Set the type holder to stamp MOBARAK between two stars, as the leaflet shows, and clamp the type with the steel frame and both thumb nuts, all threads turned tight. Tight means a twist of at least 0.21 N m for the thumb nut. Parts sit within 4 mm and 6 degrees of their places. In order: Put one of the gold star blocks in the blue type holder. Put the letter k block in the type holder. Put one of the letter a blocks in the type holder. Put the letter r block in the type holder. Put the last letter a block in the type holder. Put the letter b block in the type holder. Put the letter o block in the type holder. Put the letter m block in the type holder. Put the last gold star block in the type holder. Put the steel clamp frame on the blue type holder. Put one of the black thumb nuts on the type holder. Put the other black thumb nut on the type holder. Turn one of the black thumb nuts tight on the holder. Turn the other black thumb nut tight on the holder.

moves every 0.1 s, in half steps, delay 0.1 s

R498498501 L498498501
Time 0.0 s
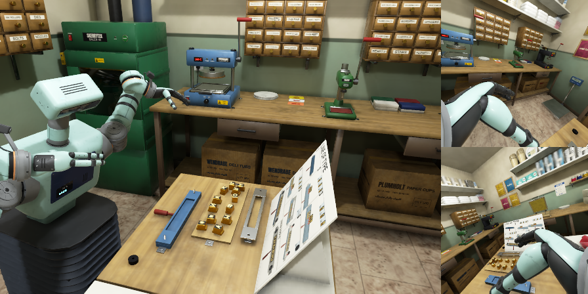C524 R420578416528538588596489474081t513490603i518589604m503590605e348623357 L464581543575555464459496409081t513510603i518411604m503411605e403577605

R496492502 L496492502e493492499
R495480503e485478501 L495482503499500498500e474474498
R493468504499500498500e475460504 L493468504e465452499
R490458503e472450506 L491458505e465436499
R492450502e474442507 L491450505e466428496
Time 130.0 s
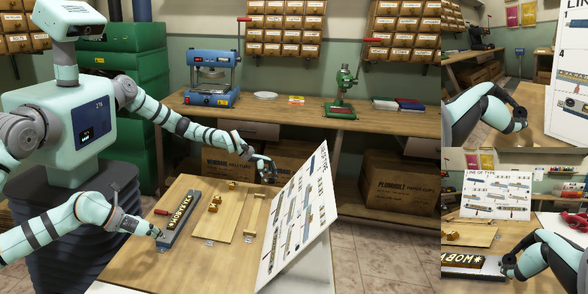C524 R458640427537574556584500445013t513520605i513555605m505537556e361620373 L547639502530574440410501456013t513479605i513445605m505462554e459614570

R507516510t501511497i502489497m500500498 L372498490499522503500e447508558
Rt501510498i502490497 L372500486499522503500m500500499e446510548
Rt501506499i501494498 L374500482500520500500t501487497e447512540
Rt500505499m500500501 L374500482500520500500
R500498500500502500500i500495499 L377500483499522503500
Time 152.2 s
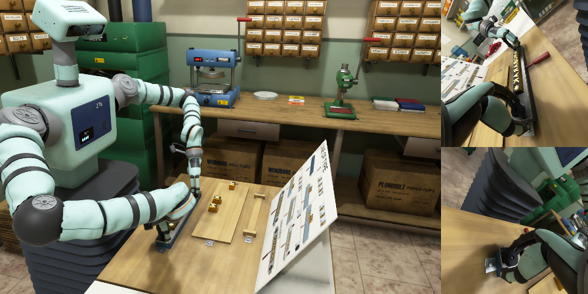C524 R462647430500600500446500584036t513515605i520564606m505564605e419586368 L478647495500600502467498595036t513485604i520437605m505436605e463587588

R500496504498384501500 L496496497496384497500
R500498504498384501500 L495494496497384495500
R500496504498386501500 L495494496500386496500
R499496503497394499500 L497494495500394496500
R498496501497430499500 L497494495500432496500
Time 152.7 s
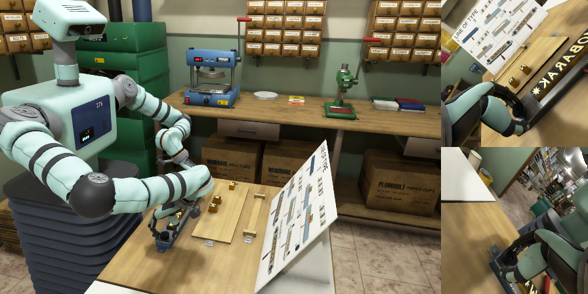C524 R463646431500600500400500494036t513515605i520564606m505564605e437583384 L478647495499600500401499517036t513485604i520437605m505436605e458611575

R498496501498472501500
L497498499501494497500
L497498499
R498498501
Rt500502500i500497500m500497500 Lt500498500i500501500m500502500
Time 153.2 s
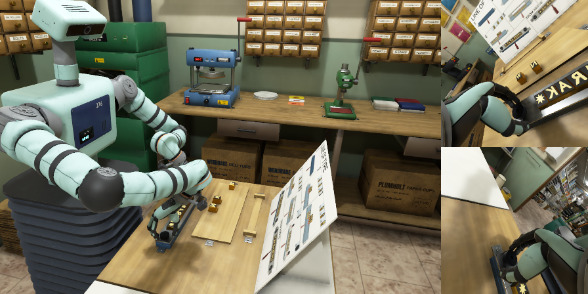C524 R463646431500600499404500473036t513515605i520564606m505564605e440582388 L478646494501600500400501496036t513485604i520437605m505436605e454621566

Rt500505500i500494500m500495500 Lt500495500i500504500m500504500
Ri500494500m500495500 Lm500504500
Rt500505500i500494500m500495500 Lt500495500i500504500m500504500
Rt500504500i500499500m500495500 Lt499496500i500504500m500504500
Rt500505500m500500499 Lt499496500i500499500m500504500
Rt500505500m500501499 Lt500496500m500499500
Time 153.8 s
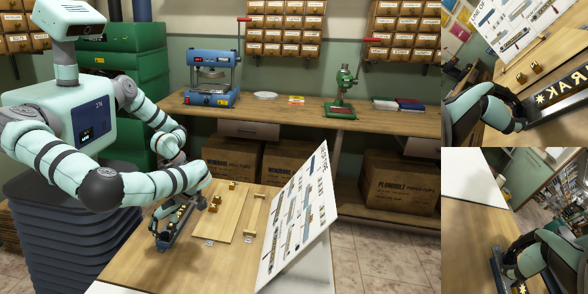C524 R462646431500600499404500473025t513521605i520558606m506558606e440582388 L478646494501600500400501496025t513479605i520441605m505441605e454621566

Rt500505500 Lt500496500
Rt500501499i500496499m500497499 Lt500499500i500501500m500501500
Rt500505498i500493498m500494499 Lt500496499i500503500m500504500
Rt500510497i499491498m500492498 Lm500504499
Rt501511496 Lt501495499
R498496501502506499500t501511497 L498498501500506500500t501494498i499503499m500504498
R498496501502544499500 L496498502501544502500t501493498m500504499e518462545
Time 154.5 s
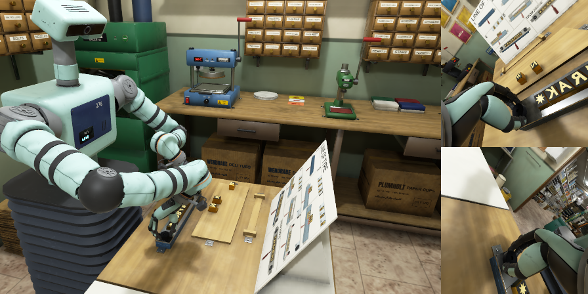C524 R462647431500600499404500473020t513525604i520557605m506558605e440582388 L478646494501600500400501496022t512476605i520441605m505442605e454621566

R499496498502588499500 L498498501501588502500
R499496498500610500500 L499496503499612503500t500492498i500504500m500505499
R496496497500616500500 L499496503499618503500t500491497i500505499
R496498497502616499500 L499498503498620501500t500490497m500506498
R495498496502616499500 L497498504499618503500
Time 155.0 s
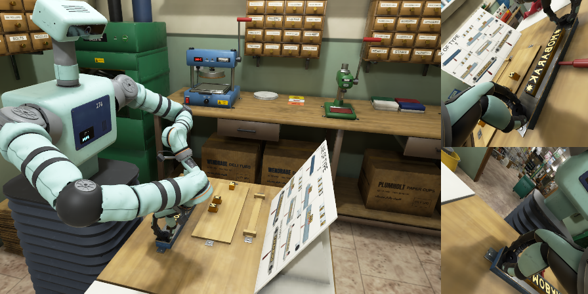C524 R462647431500600499412500548020t514525604i520557606m506558605e431585377 L478647494500600502426499567021t513475604i520441605m505442605e459601584

R495496496502614499500 L499496503499614503500
R496496497502612499500 L503496501496612502500t502492498
R496498497502614499500 L503496501496612502500e534484461
R495498498500616500500 L502496499499614503500
R495498498500610500500 L502496499499612503500
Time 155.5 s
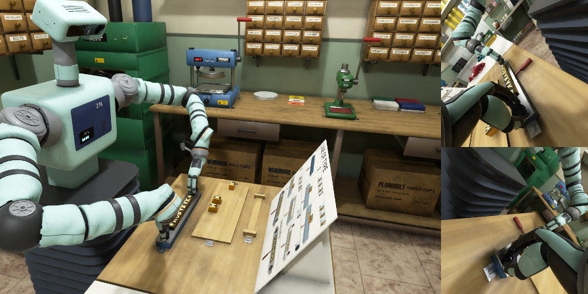C524 R462647430500600499502501600020t513525604i520557606m506558605e410585362 L479647495501600501525499597020t513474604i520441605m505441605e467585584

R493498499502602499500e450514484 L501496497501606502500
R492498502501604497500e452558499 L501496497502606499500
R492498502499610498500e465582515 L499496498502610499500
R495498503501616497500 L498496496502614499500
R496498502499618498500 L498496496502616499500
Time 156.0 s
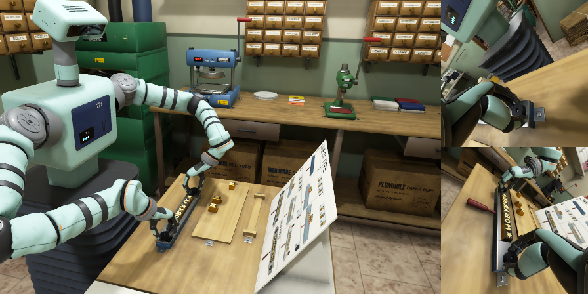C524 R461647431499600500587501550020t513526604i520558606m506559605e398593359 L480647494500600499596500527020t513474604i520441605m505442605e477586563

R496498502499618498500 L497496499502614499500
R497498504497614499500 L497496499504612498500e513478423
R497496504497590499500 L499496498504590498500
R497496504496546497500 L499496498502544499500
hold
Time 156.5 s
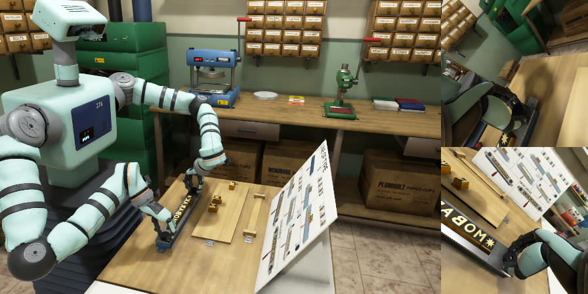C524 R461647431500600502588501452020t514525604i520558606m506558605e403619379 L479647493500600500573500432020t513474604i520441605m505442605e481582542

hold
hold
R496496500498496501500t500505499i499496499m499496499 Lt500496499i499504500m500504499
R496496500498494501500t500501500i500499500m500499500 L498496501499494498500t500499500i500501500m500501500
R496496500498490501500t500499500i500501500m500501500 L498496501499488498500t500501500i500499500m500499500
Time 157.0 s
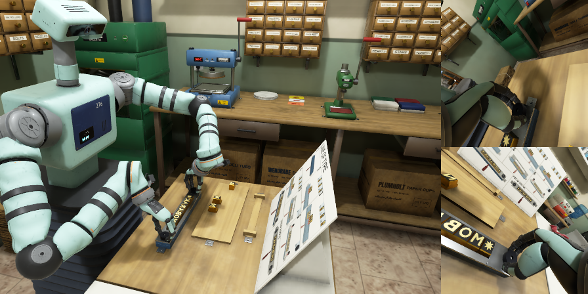C524 R461647431501600501585500447020t514525604i520558606m506559605e403621381 L479647493500600500569500428021t513474604i520440605m505442605e481582541

R496496500498478501500t500499500i500502500m500502500 L499496503500476500500t500502500i500498500m500499500
R496498500500442500500t500498500i500502500m500502500 L499498503500440500500t500502500i500498500m500498500
R497498499500404500500t500497500i500502500m500503500 L499498503499404498500t500503500i500497500m500498500
R496496497500388500500t499493500i500505500m500505500 L500498504499388498500t500508500i500496500m500496500
R496498497500384500500t499493500i499504499 L499498507500386500500i500498500m500498500
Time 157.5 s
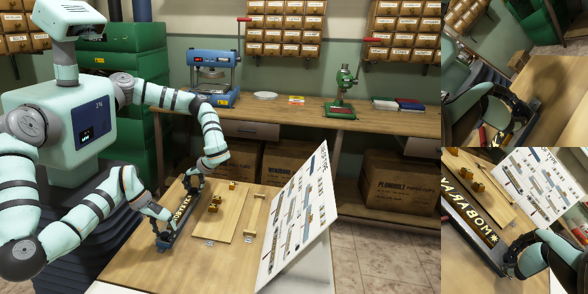C524 R461647431500600500599500487026t514523604i521561606m506562606e401608369 L479646493501600500593499464026t513477604i520437605m505439606e481583548

R499498498500386500500i499503499m500501500 L499498507498386501500i500501500
R501498497503388501500m500499500 L498498505497388499500i500501500
R503496496503392501500i500499500 L498496505497392499500
R504496495502396499500 L497496504498394501500
R505496497500394500500 L496498505498392501500
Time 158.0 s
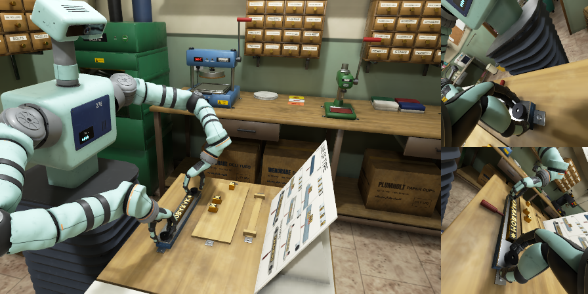C524 R461647430500600499559501580036t513516604i520565605m505564605e402584358 L479647494501600501578498563035t513484604i520436605m505437606e474585572

R503496501501390502500 L495498503497388499500
R500496504501390502500 L494496501497390499500
R500496504501394502500t500499500 L491496500497396499500m500499500e467522536
R502498504501394502500 L491498500497398499500e462558523
R500498504500390500500 L495498498496392497500e468576504
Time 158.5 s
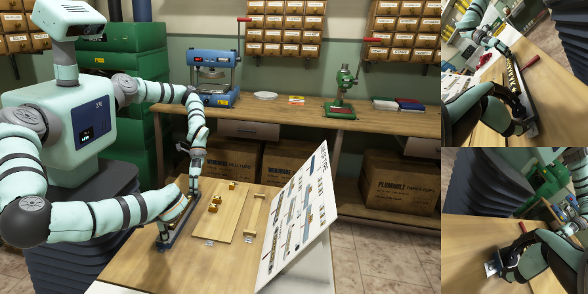C524 R462647430501600500465500594036t513516604i520564605m506564605e417585366 L478647495500600502488498599035t513484604i520436605m505437605e465584587

R500496504498386501500 L496496497498386496500
R500496504497384499500 L496496497498382496500
R500496504497386499500 L497496495498384496500
R499498503497388499500 L497496495498388496500
R499498503498406501500 L497494495500406496500
